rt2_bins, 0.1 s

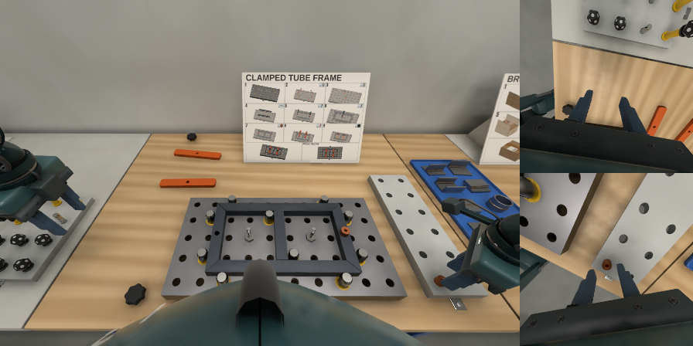R 254 -386 922, 0 1 -100, 70 -71 -1, 38. L 340 392 994, 1 0 -100, 100 -5 1, 48. Base. Head 0 45. Camera 111 0 1352, 71 0 -71, 0 -100 0

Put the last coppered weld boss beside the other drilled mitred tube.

0 127 128 127 128 128 128 167 128 128 128 128 128 128 144 128 128 128 128 128
